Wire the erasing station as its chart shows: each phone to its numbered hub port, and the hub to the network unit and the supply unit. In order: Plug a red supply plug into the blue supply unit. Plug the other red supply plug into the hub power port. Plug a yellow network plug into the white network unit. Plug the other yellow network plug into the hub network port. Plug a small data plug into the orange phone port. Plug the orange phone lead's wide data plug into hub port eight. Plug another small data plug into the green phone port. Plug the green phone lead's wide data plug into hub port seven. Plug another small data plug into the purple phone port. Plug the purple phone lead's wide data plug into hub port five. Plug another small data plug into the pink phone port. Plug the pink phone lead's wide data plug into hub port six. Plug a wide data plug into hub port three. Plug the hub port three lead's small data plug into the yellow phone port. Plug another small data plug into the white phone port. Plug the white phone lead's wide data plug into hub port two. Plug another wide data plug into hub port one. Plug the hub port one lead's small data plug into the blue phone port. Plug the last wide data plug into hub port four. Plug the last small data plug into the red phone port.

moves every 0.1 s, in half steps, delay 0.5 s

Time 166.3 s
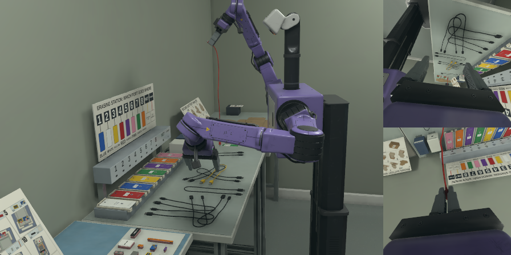C514 R525511744441579518470500404010e595537762 L507610566516582555404500529084e577574506

R506518501502500509500
R512538503504500519500
R519562506510498533500
R526574508510498540500e527628552
R529580508511500542500
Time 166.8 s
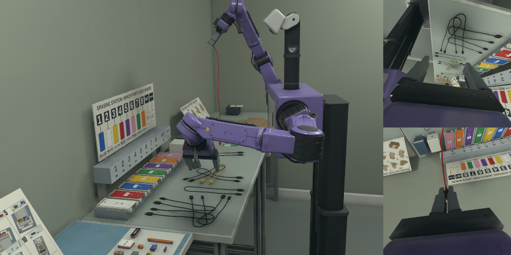C514 R525511744441579518470500404010e595537762 L507610566516582555404500529084e577574506

R526576505511500537500
R518564501509500526500
R510550497505500514500
R504538499
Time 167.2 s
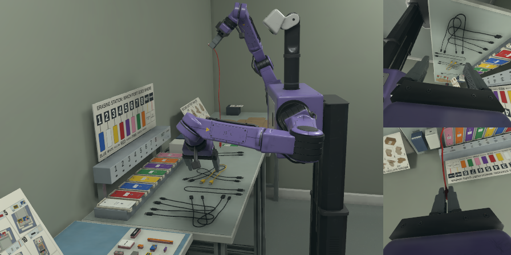C514 R527516744434573520471500404010e596545766 L507610565516582555404500529084e577574506

R502536503
R508548521498500497500
R517566540497500492500
R530582563496500488500
